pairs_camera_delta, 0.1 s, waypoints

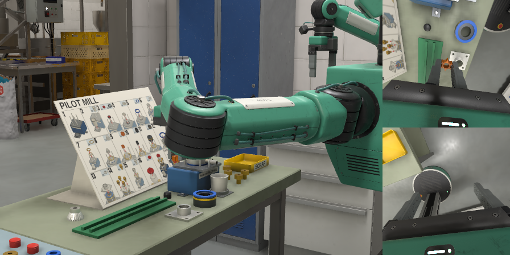R 440 -184 1856, 0 99 17, 69 -12 71, 110. L -36 68 1380, 0 98 18, 83 10 -55, 21. Camera 440, 0 -99 -17

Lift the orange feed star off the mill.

R: position x=+0 y=+0 z=+0 rotation rx=+0.1 ry=+0.0 rz=+0.0 | L: position x=-9 y=+15 z=-24 rotation rx=-0.4 ry=-0.5 rz=-0.3 grip=-21
